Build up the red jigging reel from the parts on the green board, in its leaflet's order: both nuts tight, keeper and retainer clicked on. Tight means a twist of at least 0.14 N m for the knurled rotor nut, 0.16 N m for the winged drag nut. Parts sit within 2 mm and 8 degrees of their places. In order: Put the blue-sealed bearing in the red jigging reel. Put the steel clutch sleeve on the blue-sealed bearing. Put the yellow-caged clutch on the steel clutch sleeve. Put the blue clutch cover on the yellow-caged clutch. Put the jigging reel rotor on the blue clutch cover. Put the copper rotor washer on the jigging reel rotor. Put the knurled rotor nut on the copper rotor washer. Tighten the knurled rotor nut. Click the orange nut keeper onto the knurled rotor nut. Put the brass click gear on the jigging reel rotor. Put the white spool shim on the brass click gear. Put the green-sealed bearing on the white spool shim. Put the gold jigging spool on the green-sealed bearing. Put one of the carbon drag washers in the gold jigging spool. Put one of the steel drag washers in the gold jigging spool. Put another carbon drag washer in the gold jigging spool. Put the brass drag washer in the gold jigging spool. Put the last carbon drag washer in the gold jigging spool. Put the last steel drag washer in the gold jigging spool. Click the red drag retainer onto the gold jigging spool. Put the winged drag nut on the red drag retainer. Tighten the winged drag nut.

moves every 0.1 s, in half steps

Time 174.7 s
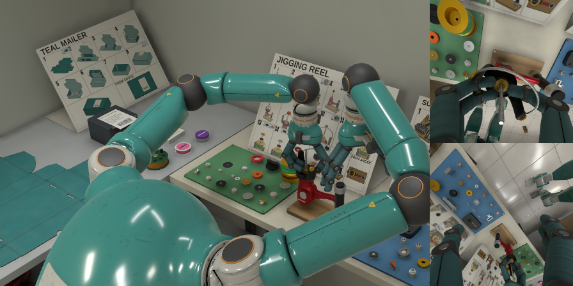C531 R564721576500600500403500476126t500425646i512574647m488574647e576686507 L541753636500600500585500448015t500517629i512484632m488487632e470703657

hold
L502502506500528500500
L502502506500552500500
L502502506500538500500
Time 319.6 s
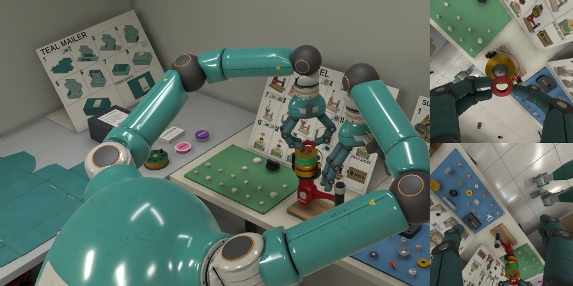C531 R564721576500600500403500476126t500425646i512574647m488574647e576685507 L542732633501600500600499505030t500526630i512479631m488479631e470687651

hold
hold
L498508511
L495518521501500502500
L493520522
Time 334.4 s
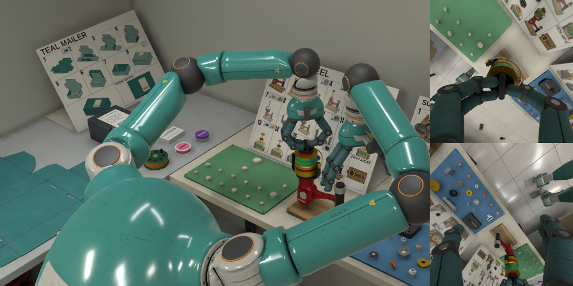C531 R564721576500600500403500476126t500425646i512574647m488574647e576686507 L541736636500600500600500503012t500516629i512487631m488487630e469689653

Lt500518501i500481500m500480500
Lt500518507i500475512m500475512
Lt500520515i500477516m500477516
Lt500516513i500485512
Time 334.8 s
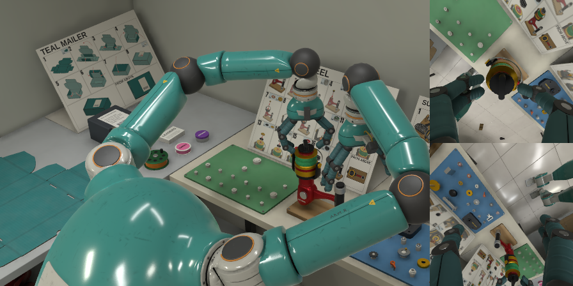C531 R564721576500600500403500476126t500425646i512574647m488574647e576685507 L541736636500600500600500503060t500538638i512460642m488460642e469689653

hold
hold
hold
hold
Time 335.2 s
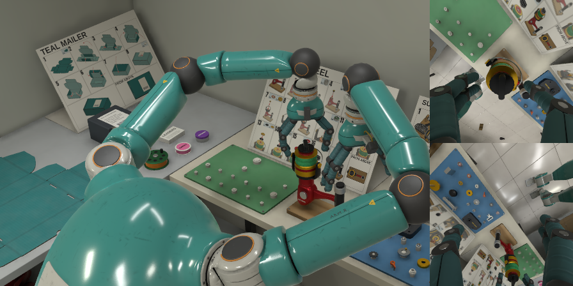C531 R564721576500600500403500476126t500425646i512574647m488574647e576685507 L541736636500600500600500503076t500548645i512454646m488454647e469689653

hold
hold
L501490502
L500478504
L488480507
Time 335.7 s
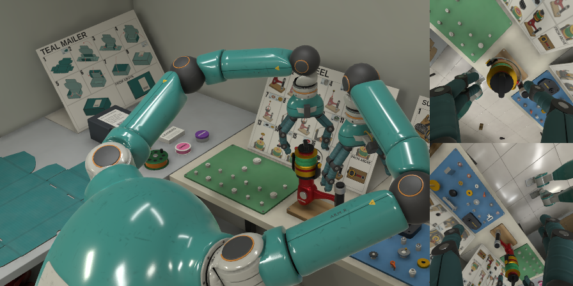C531 R564721576500600500403500476126t500425646i512574647m488574647e576685507 L541734637500600500600500503076t500547645i512454646m488454647e469688653

L476488509
L473494502
L473498491
L477500479e481488505
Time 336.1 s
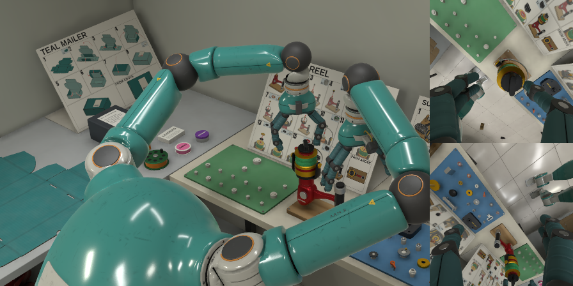C531 R564721577500600500403500476126t500425646i512574647m488574647e576685507 L535732637500600500600500503076t500547645i512454646m488454647e465687655

L478500472e488490502
L475500475e485494506
L471500486
L467500498
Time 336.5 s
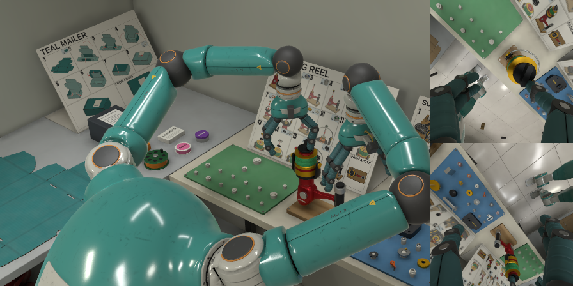C531 R564721576500600500403500476126t500425646i512574647m488574647e576685507 L530732632500600500600500503079t500550645i512454646m488454647e461686657

L466500511t500496501
L473500523t500495501
L485500534t500494501
L500502539t500494500
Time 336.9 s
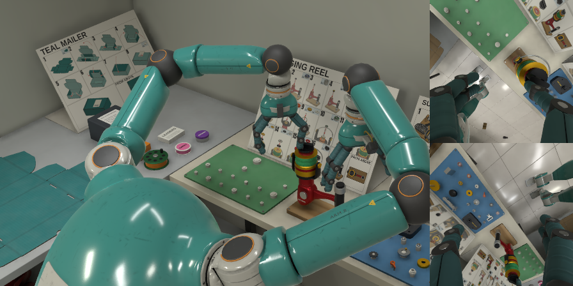C531 R564721576500600500403500476126t500425646i512574647m488574647e576686507 L524732635500600500600500502075t500547646i512454646m488454647e455686659

L514502535
L527502526
L535500512t500502500
L534500500t500504500
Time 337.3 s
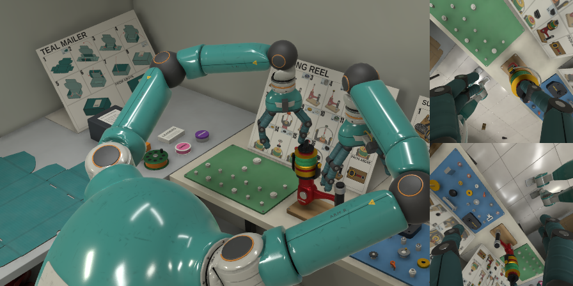C531 R564721576500600500403500476126t500425646i512574647m488574647e576685507 L529732641499600500600501503069t500541645i512454646m488454647e458687659

L533500485t500506500
L524500474t500507500
L512500465t500508500
L496500463
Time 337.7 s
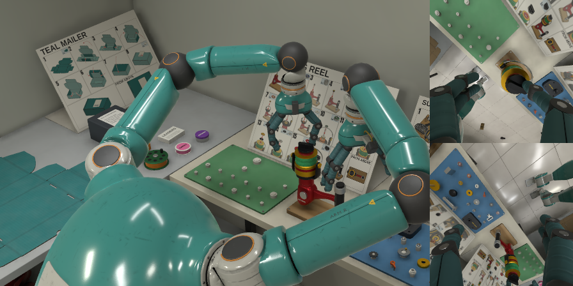C531 R564721577500600500403500476126t500425646i512574647m488574647e576685507 L534732637499600500600501504075t500547645i512454646m488454647e463687656

L483500466t500504500
L472500477t500501500
L466500490t500498500
L465500505t500496500
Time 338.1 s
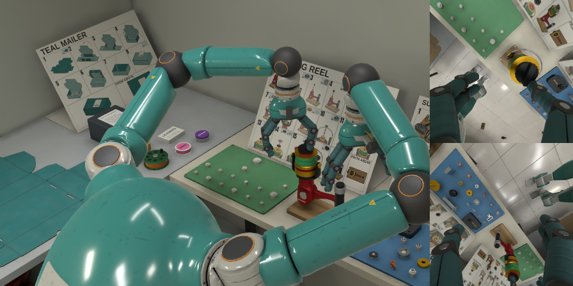C531 R564721576500600500403500476126t500425646i512574647m488574647e576685507 L529732632500600500600500503082t500553645i512454646m488454647e460686657

L470500518t500494500
L479500529t500493500
L491500538t500492500
L507500540
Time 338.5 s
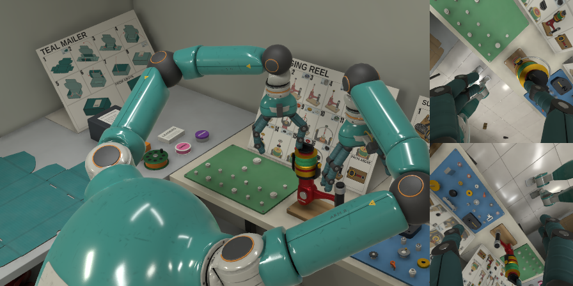C531 R564721576500600500403500476126t500425646i512574647m488574647e576685507 L524732636500600500600500502074t500546645i512454646m488454647e455687660

L521502533
L531502518t500501501e520498490
L536500505t500502501e528494485
L535500491t500504501
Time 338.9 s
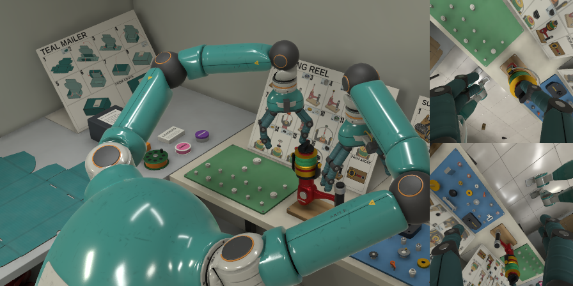C531 R564721576500600500403500476126t500425646i512574647m488574647e576686507 L530732641499600500600501503070t500541646i512454646m488454647e459687658

L528500478t500506500
L516500468t500507500
L505500462t500507500
L490500463t500505500
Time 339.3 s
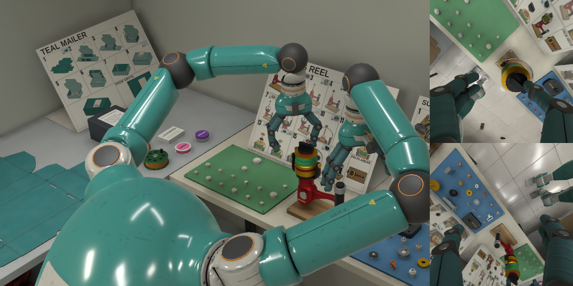C531 R564721577500600500403500476126t500425646i512574647m488574647e576685507 L534732636500600500600500504077t500548646i512454646m488454647e463687656

L477500473
L468500484
L464500497t500498499
L468500512t500496499
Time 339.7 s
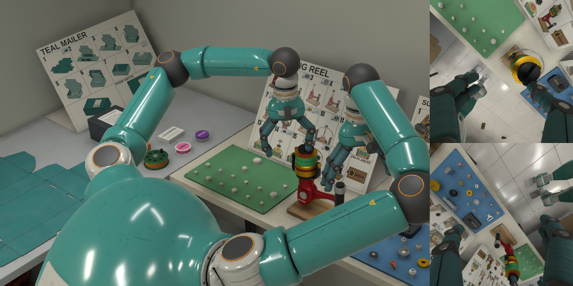C531 R564721576500600500403500476126t500425646i512574647m488574647e576685507 L528732632500600500600500503082t500553645i512454646m488454647e459686658

L475500525t500494500
L485500534t500492500
L498500539t500492500
L514500537t500496500
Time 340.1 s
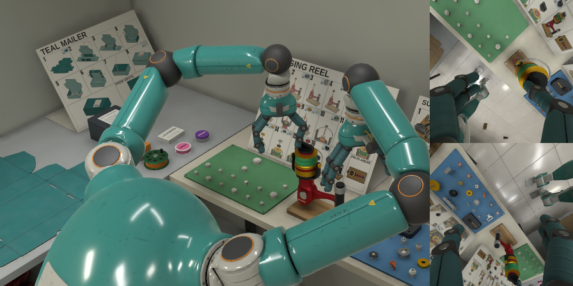C531 R564721576500600500403500476126t500425646i512574647m488574647e576685507 L524732637500600500600500502073t500545645i512454646m488454647e455687660

L528502528
L535502512t500502501
L536500499t500504501
L530500484t500506500
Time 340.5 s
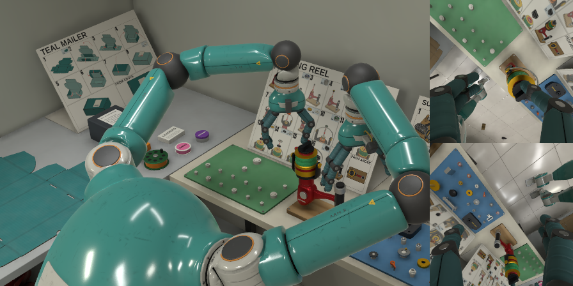C531 R564721577500600500403500476126t500425646i512574647m488574647e576685507 L531732641499600500600501503070t500542645i512454646m488454647e460688658

L523500472t500506500
L510500464t500506500
L496500461t500506500
L481498467e489486500
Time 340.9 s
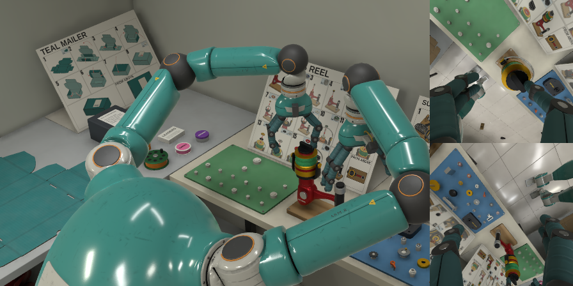C531 R564721577500600500403500476126t500425646i512574647m488574647e576685507 L533733635500600500600500504078t500549645i512454646m488454647e463688656

L472498477e479488506
L467500493t500498500
L466500507t500496500
L471500520t500495500
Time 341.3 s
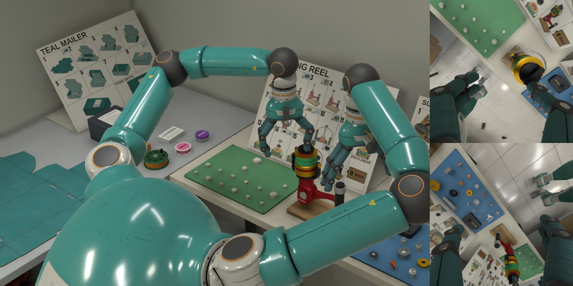C531 R564721576500600500403500476126t500425646i512574647m488574647e576685507 L527732632500600500600500503081t500553645i512454646m488454647e458686658

L479500529t500494500
L493500537t500493500
L507502540t500494500
L523502532
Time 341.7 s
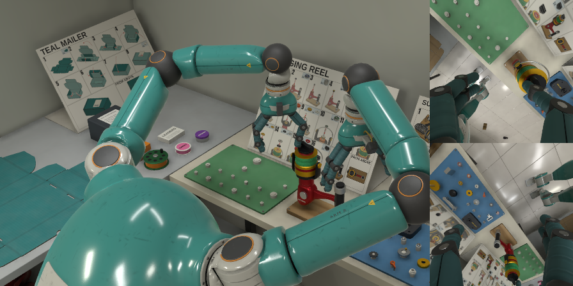C531 R564721576500600500403500476126t500425646i512574647m488574647e576685507 L525732639500600500600500503072t500544645i512454646m488454647e455687660

L533500519t500501501
L536500503t500503501
L532502490t500505501
L526500477t500507500
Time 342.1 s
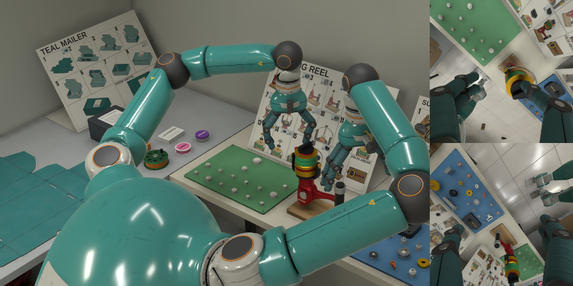C531 R564721577500600500403500476126t500425646i512574647m488574647e576685507 L532733640499600500600501503071t500542646i512454646m488454647e461688658

L517500468t500507500
L503500463
L488500464t500504499
L475498473
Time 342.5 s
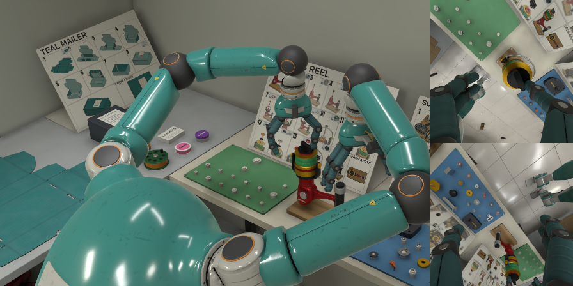C531 R564721577500600500403500476126t500425646i512574647m488574647e576685507 L533733635500600500600500504078t500549646i512454646m488454647e463687656

L468500484
L466500500t500497500
L467500515t500495500
L475500525t500494501
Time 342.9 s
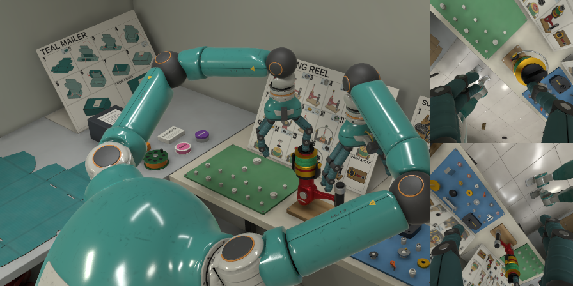C531 R564721576500600500403500476126t500425646i512574647m488574647e576685507 L526733633500600500600500503081t500553645i512454646m488454647e457687659

L487500533t500493501
L502500538t500493501
L514502537
L513502523
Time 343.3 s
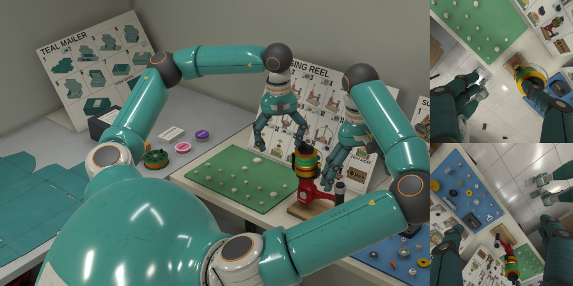C531 R564721576500600500403500476126t500425646i512574647m488574647e576685507 L525732639500600500600500503072t500544646i512454646m488454647e455688660

Lt500502500
hold
Lt500504499
L500498500t500499495i500505496m500504496
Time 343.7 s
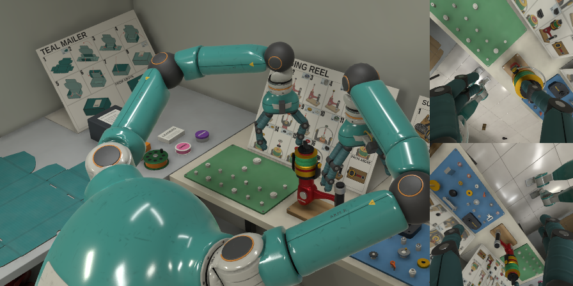C531 R564721576500600500403500476126t500425646i512574647m488574647e576685507 L526733640500600500600500503072t500543646i512454646m488454647e456688660

L498488501t500494491i500512486m500512486e495490498
L497480499t500489486i500513485m500513485e498484494
L515482494t500489488i500511489m500511489
L536490488t500493493i500510496m500510496
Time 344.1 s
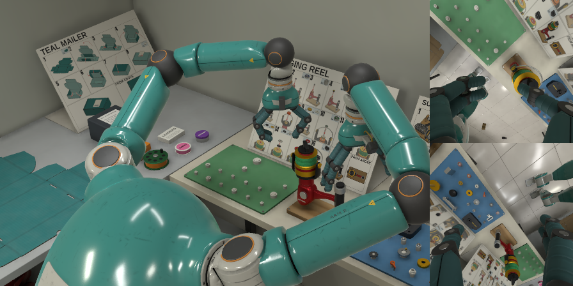C531 R564721576500600500403500476126t500425646i512574647m488574647e576686507 L527729640500600500600500503046t500533632i512469632m488469632e457686659

L553496486i500510499m500510499
L559498486t500498500i500505500m500506500
L549500488t500495500i500505500m500505500
L535500491t500494500
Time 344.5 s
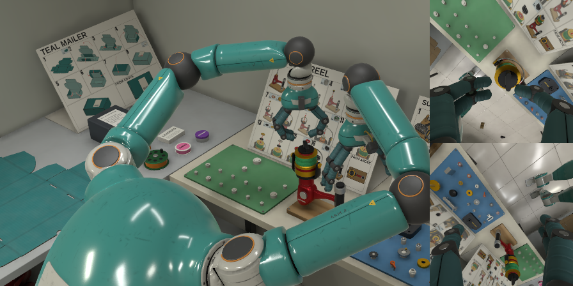C531 R564721576500600500403500476126t500425646i512574647m488574647e576686507 L538729637499600500600501503033t500528630i512478631m488478631e468686653

L518500497t500496499i500501499m500501499
Lt500495498i500502498m500503498
Lt500501500i500501500m500501500
Lt500498499i500503499m500504499
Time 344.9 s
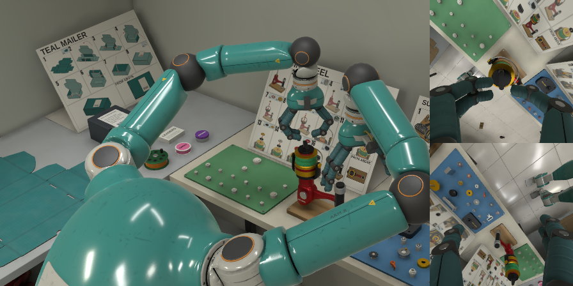C531 R564721576500600500403500476126t500425646i512574647m488574647e576686507 L541729637499600500600501503025t500523629i512480629m488480630e470686652

Lt500499501i500500501m500499501
Lt500496499i500502499m500502499
Lt500499501i500499501m500498501
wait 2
L500512500500494500500
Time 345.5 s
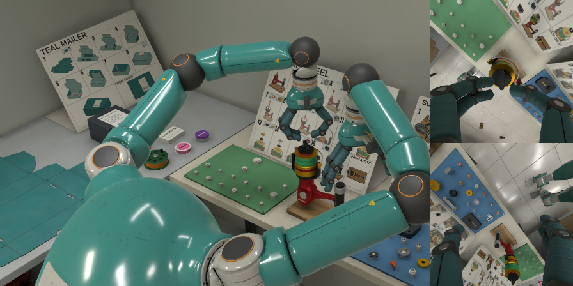C531 R564721576500600500403500476126t500425646i512574647m488574647e576686507 L541729637500600500600500503023t500521629i512481630m488480631e470686652

L502526499500490500500
L502528499500492500500
L500522500500496500500
L500520500500498500500
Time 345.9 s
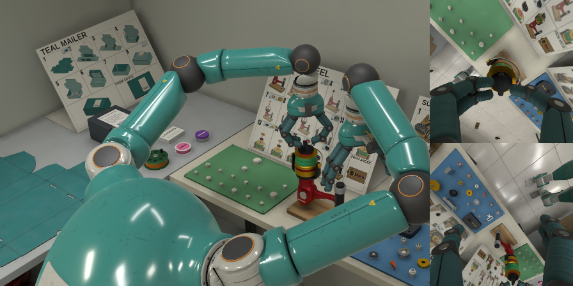C531 R564721576500600500403500476126t500425646i512574647m488574647e576686507 L541734637500600500600500509024t500521630i512481630m488480631e469688653

L500518500
hold
hold
hold
Lt500495500i500505500m500505500
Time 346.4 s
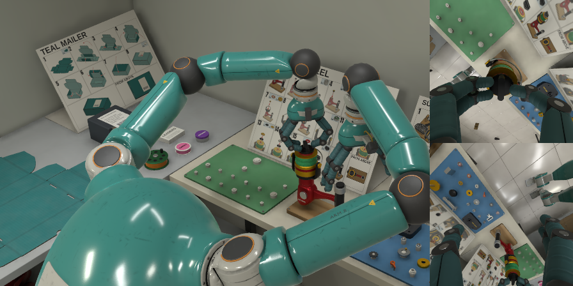C531 R564721576500600500403500476126t500425646i512574647m488574647e576686507 L541736637500600500600500509024t500521630i512481630m488480631e469690653

hold
Lt500495500i500505500m500505500
Lt500497500i500505500m500505500
Lt500497500i500505500m500505500
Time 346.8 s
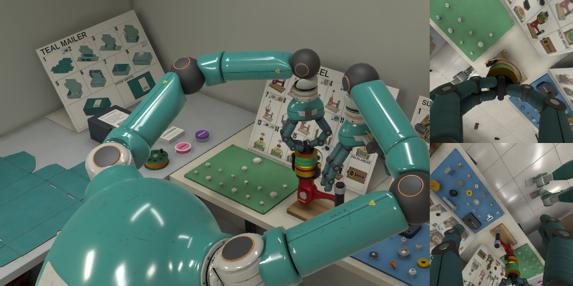C531 R564721576500600500403500476126t500425646i512574647m488574647e576686507 L541736637500600500600500509012t500516630i512486631m488486631e469690653

Lt500497500i500505500m500505500
Lt500496500i500501500m500505500
Lt500496500i500499500m500500499
Lt500498498i500504498m500503498
Lt500492494i500510495m500509495
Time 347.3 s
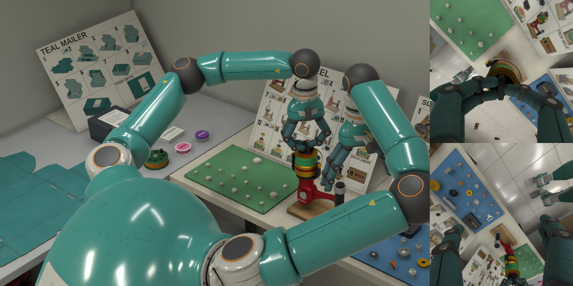C531 R564721576500600500403500476126t500425646i512574647m488574647e576686507 L541736637500600500600500509006t500512630i512489631m488489631e469690653

Lt500487489i500515491m500514491
Lt500486489i500514491m500514491
L502500499500524500500t500485490i500515492m500515492
L502500499500566500500
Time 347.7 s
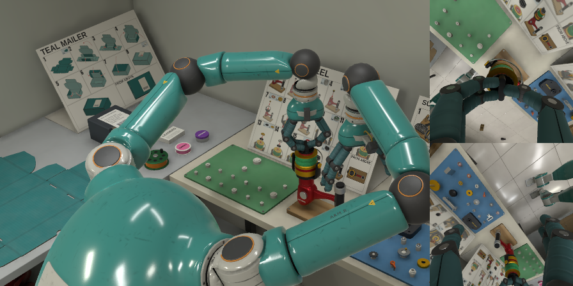C531 R564721576500600500403500476126t500425646i512574647m488574647e576686507 L541737637500600500600500495004t500512629i512490630m488490631e469690653

L502500499500594500500
L502500499500604500500t500485489i500515491
L502500499500606500500e503506501
L502500499500604500500
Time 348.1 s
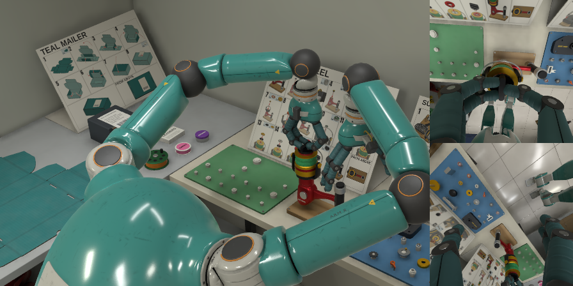C531 R564721577500600500403500476126t500425646i512574647m488574647e576685507 L541737637500600501568501426004t500512629i512490631m488490631e470692654

L500500500500606500500
L500500500500606500500
L499500498500604500500
L499500498498604501500
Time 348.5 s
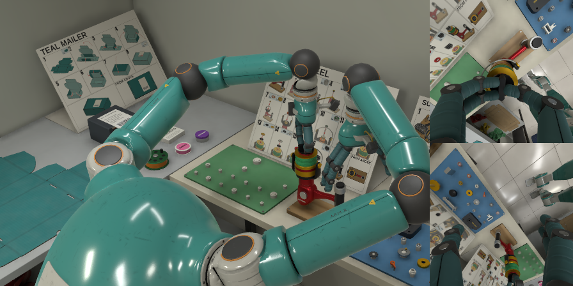C531 R564721576500600500403500476126t500425646i512574647m488574647e576685507 L541737637500600501495501400004t500512629i512490631m488490631e470694654

L500500500498606501500e500502500
L500500500500606500500
L500500500500604500500
L500500500500606500500
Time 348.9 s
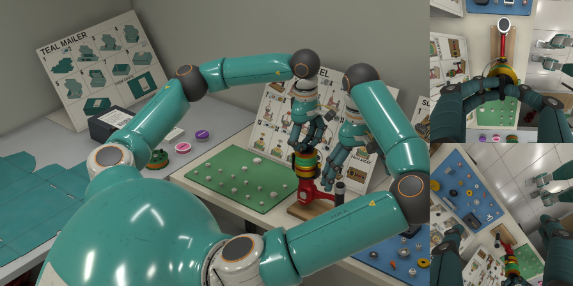C531 R564721576500600500403500476126t500425646i512574647m488574647e576686507 L541737637500600500426500433005t500512629i512489631m488491631e471695654

L500500500500582500500
L497500499501542502500
L498502501t500482487i500521487m500511492
hold
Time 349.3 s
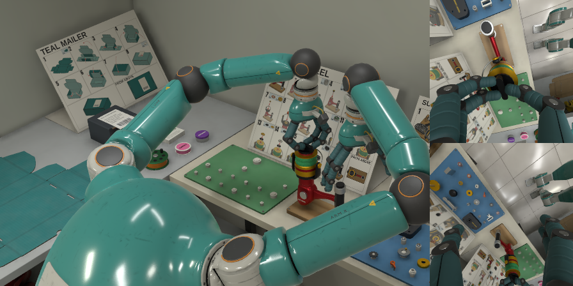C531 R564721576500600500403500476126t500425646i512574647m488574647e576686507 L541736637500600500411500455008t500514631i512485633m488493631e471696654

hold
Lt500490494i500512494m500505496
L498502501500504500500t500501500i500501500m500501500
Lt500502500i500499500m500498500
Lt500503500i500497500m500497500
Lt500504500i500496500m500495500
